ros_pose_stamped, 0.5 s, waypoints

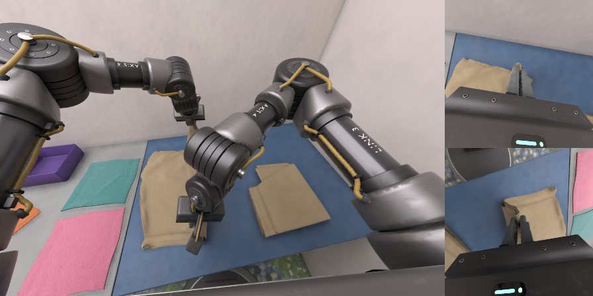R 279 63 162, -1 27 -96, -4 96 27, 8. L 686 85 229, 58 3 -81, 4 -100 -1, 3. Base. Camera 131 -6 621, 70 -5 -72, -7 -100 0
right_pose: {position: {x: 0.2795, y: 0.0627, z: 0.1618}, orientation: {x: 0.020, y: -0.990, z: -0.137, w: 0.004}}
right_gripper: {position: 0.0082}
left_pose: {position: {x: 0.6858, y: 0.0849, z: 0.2288}, orientation: {x: -0.952, y: -0.017, z: -0.306, w: 0.012}}
left_gripper: {position: 0.0029}
base: {forward: 0.0000, left: 0.0000, turn_left: 0.000}

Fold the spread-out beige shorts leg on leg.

right_pose: {position: {x: 0.2840, y: 0.0357, z: 0.1615}, orientation: {x: -0.026, y: -0.990, z: -0.138, w: -0.002}}
right_gripper: {position: 0.0000}
left_pose: {position: {x: 0.6902, y: 0.0186, z: 0.2295}, orientation: {x: -0.952, y: 0.027, z: -0.306, w: -0.005}}
left_gripper: {position: 0.0000}
base: {forward: 0.0000, left: 0.0000, turn_left: 0.082}
